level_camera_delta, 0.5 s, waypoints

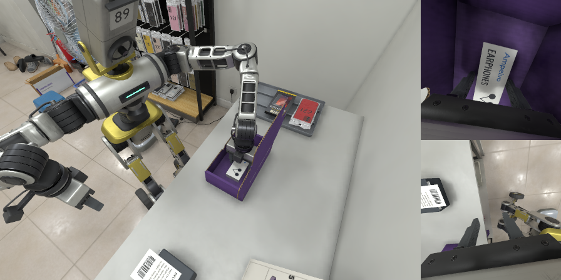R -342 501 200, 5 100 5, -91 2 42, 51. L 90 686 416, 0 100 0, 84 0 -54, 69. Base. Camera 702, -3 78 62, 100 4 0

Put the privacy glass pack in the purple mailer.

L499426507500500500500 B500500500
